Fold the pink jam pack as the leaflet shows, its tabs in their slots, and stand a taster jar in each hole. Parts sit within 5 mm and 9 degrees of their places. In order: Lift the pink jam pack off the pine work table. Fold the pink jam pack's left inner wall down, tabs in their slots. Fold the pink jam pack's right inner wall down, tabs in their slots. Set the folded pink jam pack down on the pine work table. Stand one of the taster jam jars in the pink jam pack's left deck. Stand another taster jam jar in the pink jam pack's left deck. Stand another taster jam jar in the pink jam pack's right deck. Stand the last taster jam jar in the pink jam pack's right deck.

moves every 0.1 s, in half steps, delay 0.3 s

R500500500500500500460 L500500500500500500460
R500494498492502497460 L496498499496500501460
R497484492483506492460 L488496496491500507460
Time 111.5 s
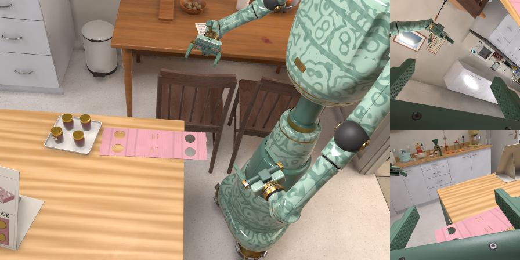C550 R535736536470507405405494530110e605684581 L578742423462507592416538462110e636686406

R494470483466514481481 L478492495482500512480
R493456477448520471500 L467484491471498518500
R491450475437522461500 L459478488460498527500
R490450472432522452500 L453470488451500534500
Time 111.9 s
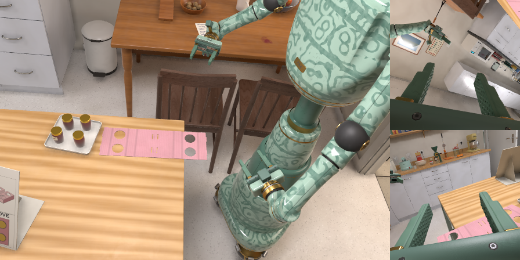C550 R534734535467501406406501533058e605684580 L576741422461511592415533460049e637686407

R488454472430518448500 L453462488447500535500
R484458470431512444500 L455456488446500537500
R480460467434502440500 L459448486448502539500e513510534
R477462464436494439500 L464440485450504540500e508508531
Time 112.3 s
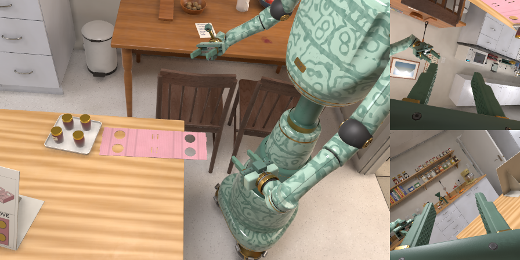C550 R532724529448473419419546536058e612689572 L567736420457531585411502454050e643690412

R473464458438486439500 L468434483452504540500e509506525
R472466452440478437500 L472430484456504538500e507504519
R471468446444470438500 L478426485462506539500e504502513
R472468440446462438500 L480420487466510540500e499500506
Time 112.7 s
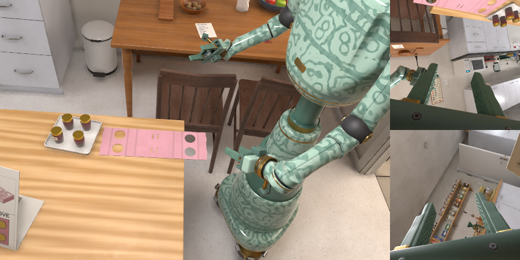C550 R527716521433464434450587504058e621691564 L559724417447548570416461464050e646692419

R473472434452456439500 L483418490470514538500e496498497
R478478428460450438500 L485418492474516539500e493498491
R484484425468444437500 L487414494476518539500e490496484
R490488426478440436500 L490414499481520538500e485494478
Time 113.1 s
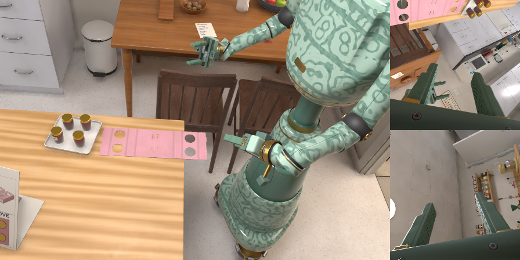C550 R522709509433468432497591460058e620691564 L554708414437550560430431484050e647692422

R496494429493438436500 L492414503483524536500e482492471
R503500436506438438500 L491414505485526534500e477488464
R510502445522438442500 L493412507486526530500e471484460
R514504454537438453500 L493412507488526529500e468480457
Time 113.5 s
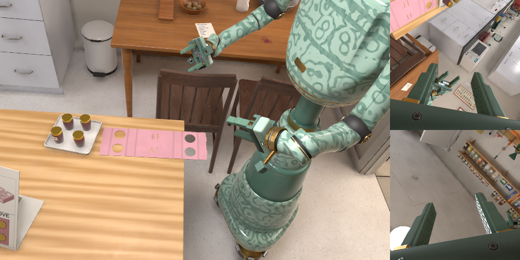C550 R518705493452479415555569452058e605688572 L552690413433542561451413505050e645691419

R522504461553440465500 L493410507488528527500e462474450
R529502468565440483500 L493412507489528523500e459468446
R534500474571442500500 L495412507489528519500e457462444
R535502483572446516500e410402465 L495412507490526515500e454454441
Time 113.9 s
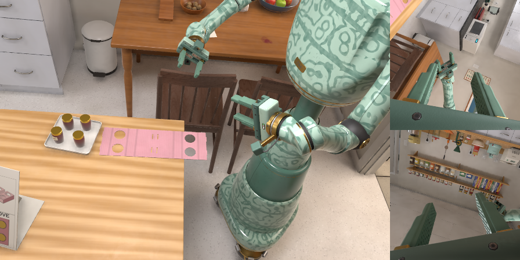C550 R520705482485502401588547488058e579674579 L550674414436535568471406521050e640688411

R535504493573448530500e425408459 L493412505491524509500e452446441
R532504502571450538500 L493412505490520503500e450438441
R527504512568452546500 L494412503490516499500e452430441
R520504519563452553500 L494412503491514493500e453424445
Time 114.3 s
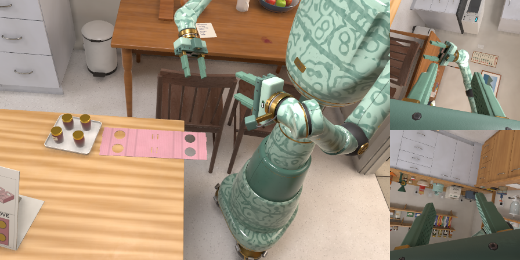C550 R527706476523547415583536542058e557654575 L548655416446533577490406533050e631680399

R515500524559454559500 L492414503492510487500e454416449
R510496528554454562500 L490414503494504483500e458412456
R511490526548456563500 L492420503494500483500e464416465
R511486522542456562500 L494430503496498483500e471424474
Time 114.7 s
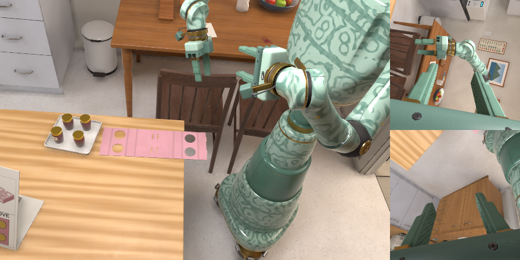C550 R534707477521590462546525585058e545636565 L546635417458541581493409542050e620666386

R510486517533462553500 L494446503498498486500
R506488513523472538500 L496462501499496490500
R503492506513484522500 L498480502501498494500
L500492502
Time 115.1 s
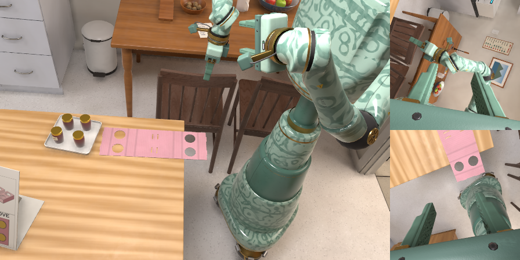C550 R537705482486599493508508599058e540621553 L544619417465548580482412545050e612648378

L500498502500500500500
hold
R500498502
hold
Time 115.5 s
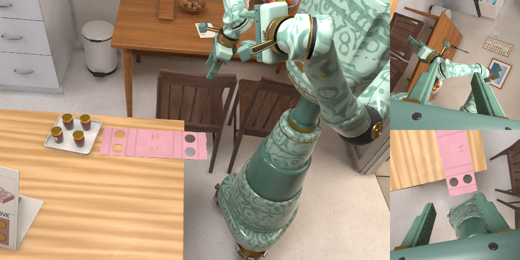C550 R537703483473596499498500600058e540616546 L544615418466550580478413545050e611642377

hold
R502498502 L502498502
hold
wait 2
R502500500 L502500500
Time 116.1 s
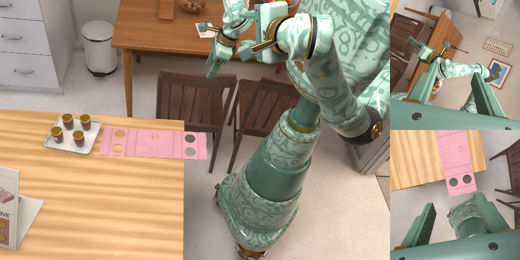C550 R537703483473596499498500600058e540616546 L544615418466550580478413545050e611642377

R502504500 L502504500
R502510500e499520504 L502510500e512500484
R500518500e501534508 L500516500e518500474
R500524500e501540508 L500524498e517508476
R500528500e499542504 L502530500e515516482
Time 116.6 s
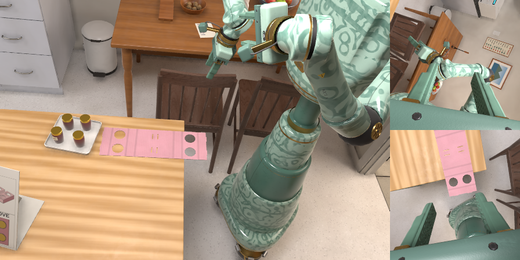C550 R537704483473596499498500600058e540616546 L544616418466550580478413545050e611642377

R502538502e499548504 L502536500e512524484
R502546500e499554504 L500544500e512532486
R500550500e500558502 L500550500e512536487
R500550500e500558502 L502552500e514536488
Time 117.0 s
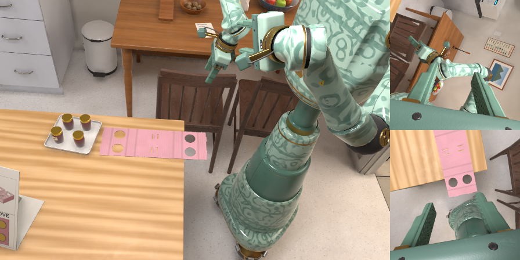C550 R537710483473596499498500600058e540624548 L544622418466550580478413545050e614644372

R500546500e500552502 L502546500e510534489
R500544500e500550502 L502542500e507534491
R500538502e500546502 L502538500e503534492
R502542502e500548502 L500542500e503536492
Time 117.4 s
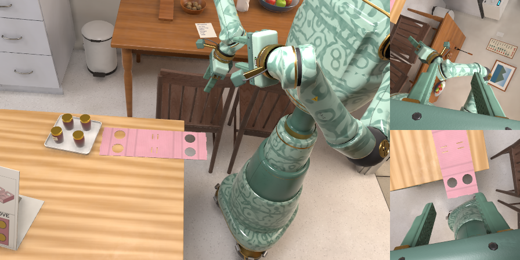C550 R537721483473596499498500600058e540636548 L544633418466550580478413545050e617651369

R502544500e498550502 L500544500e503538494
R502544500e498552502 L500544500e503538494
R500540500e498548502 L502540500e503538494
R500542500e498548500 L502542500e503538494
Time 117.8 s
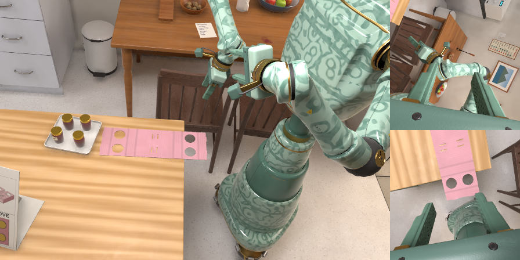C550 R537730483473596499498500600058e540646549 L544642418466550580478413545050e618658367

R500542500e498546500 L500542500e503536494
R502540500e498546502 L500540500e503536494
R502538500e498544502 L500538500e501534494
R500540502e496544501 L502540500e501536494
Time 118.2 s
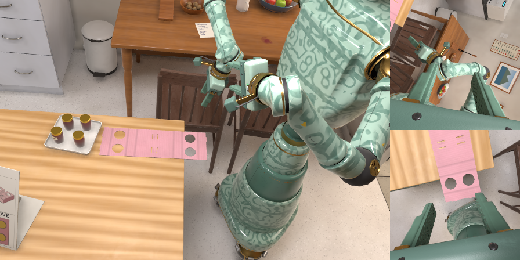C550 R537738483473596499498500600058e539657549 L544650418466550580478413545050e619667366

R500540502e496546501 L502540500e501538494
R500540500e496546501 L500540500e501538494
R500538500e496546499 L500538500e501536494
R502540500e496546499 L502538500500500498500e501538494
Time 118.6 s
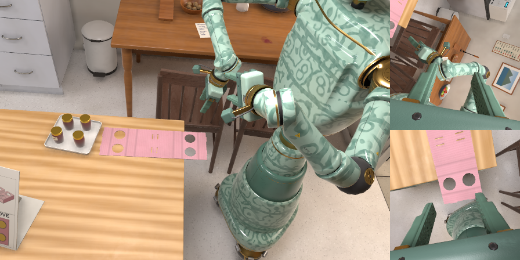C550 R537748483473596499498500600058e539666549 L544660418466550580478413545050e619674365

R502542500e496548499 L502542502e501540494
R500542500e496548499 L500544502e501540494
R500540500e494546499 L500540500e501538494
R500538500e494544499 L500538498e501538492
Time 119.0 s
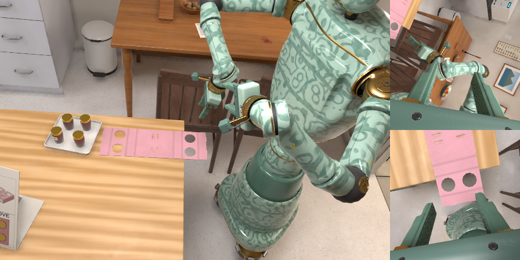C550 R537755483473596499498500600058e538676550 L544667418466550580477413545050e619682364

R502542500e494548501 L502540500e501540492
R502544500e494550501 L502542500e501542492
R500542500e494550499 L500542500e501542492
R500540500e494548499 L500542500e499540492
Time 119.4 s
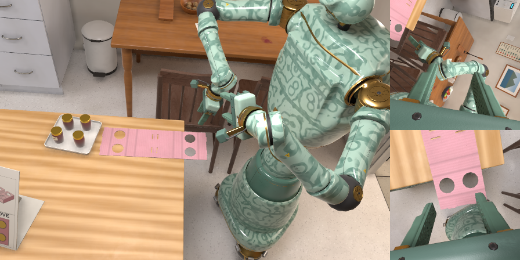C550 R537765483473596499498500600058e537686550 L543677418466550580477413545050e619691362

R500540502e492546499 L500540500e499540492
R502542502e492550499 L502542502e499542492
R502546500e492554499 L502544502e501544492
R500544500e492552499 L500544500e501542492
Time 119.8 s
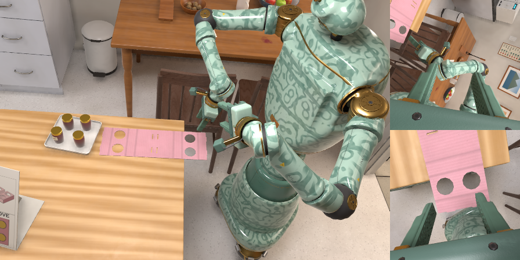C550 R537773483473596499498500600058e535697550 L543685418466550580477413545050e619699361

R500540500e492548499 L500540500e499538490
R500540500e490548499 L502540500e499538490
R500542500e490552499 L502540500e499540490
R500538502e490552501 L502538500e499540490
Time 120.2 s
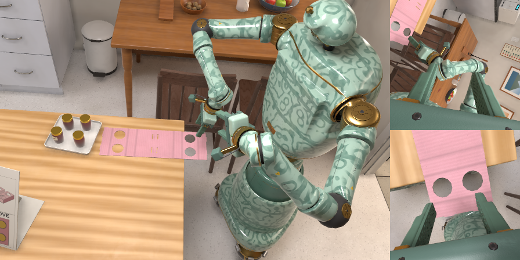C550 R537783483473596499498500600058e534707550 L543695418466550580477413545050e619708359

R502532502e490548501 L502532500e497538490
R502526500e490538499 L502524502e497530492
R500520500e494530499 L502518502500500502500e501518494
R500512500e498520500 L502510500
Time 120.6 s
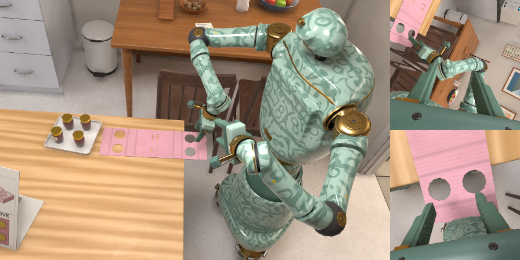C550 R537792483473596499498500600058e531718550 L543704418466550580477413545050e619716357

Re500512500 L504506501
hold
hold
R496518501500500498500e502502500
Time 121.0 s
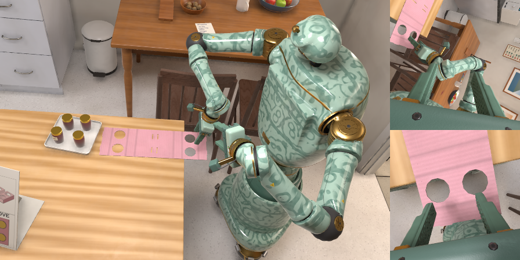C550 R537795483473596499498500600058e530724550 L544707418466550580478413545050e619721355

R488536502501500494500e502504500
R481552503502500488500e503516505
R479558503500500488500
R484554502499500492500
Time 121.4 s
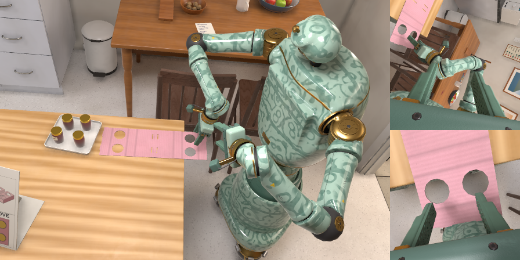C550 R537797483473596499498500600058e530725550 L544707418466550580478413545050e619721355

R490542501
R496530501
R498522502
R498512500
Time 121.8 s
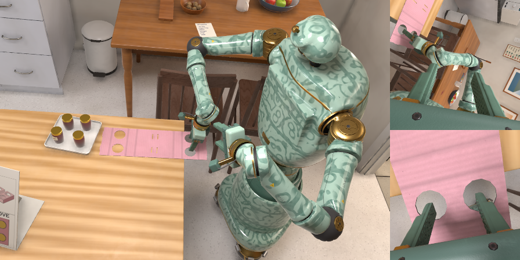C550 R533810484481598500498500600058e531730551 L544708418466550580478413545050e619721355

hold
hold
hold
R500498500500500500460
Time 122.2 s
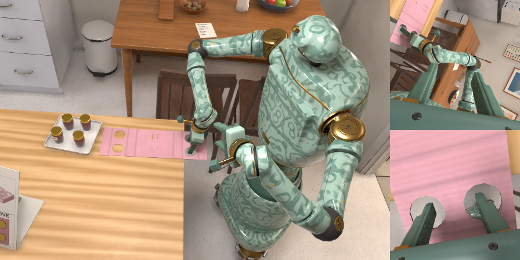C550 R532813484481598500498500600058e532733551 L544708418466550580478413545050e619721355

R500498500500500500460
R502500500500500500460
R502500500500500500470
hold
hold
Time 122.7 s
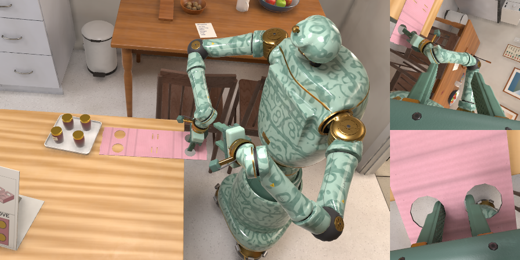C550 R532813484481598500498500600030e532733551 L544708418466550580478413545050e619721355

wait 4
R500500500
hold
hold
R500494500 L500498500
R500484500 L500496500
R502466500 L502494500
R502448498 L502494500
R505428495498498500500
R508412489496496499500 L500496500
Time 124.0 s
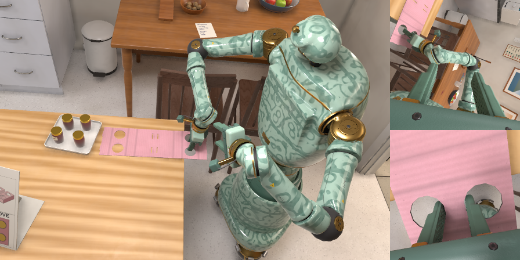C550 R532812484481598500498500600029e532732551 L544707418466550580478413545050e619721355

R517402482492494499500 L500494502
R524396471488492500500 L500494502
R532398460484490500500e493452493 L500494500
R537404451482488500500
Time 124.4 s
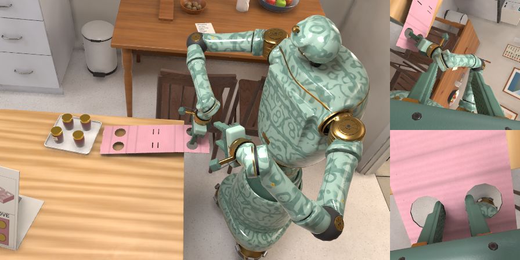C550 R533798482481598498496502600029e530724552 L544706418466550580478413545050e619720355

R542410445478486499500 L502496500
R546412442476484499500 L502496500
R546412442474482498500 L500494500
R548414442474484498500 L500494500
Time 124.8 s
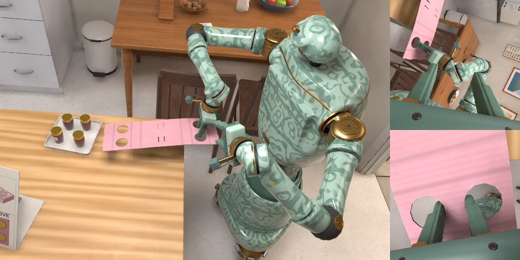C550 R539776474482597486489513599029e529715551 L543705418466550580478413545050e618720355

R547412440476484501500 L500496500
R546410442476484501500 L500496500
R544406447478486499500 L500494500
R539402455480488499500
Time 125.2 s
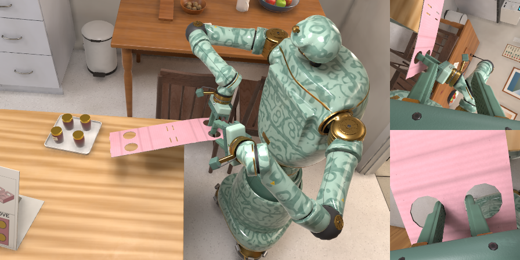C550 R549758462485593466478530593029e528710547 L543705418466550580478413545050e618719355

R529408464484490500500 L502494500
R522420473488492500500 L502494500
R512442484492494499500 L500494500
R507462493494496499500
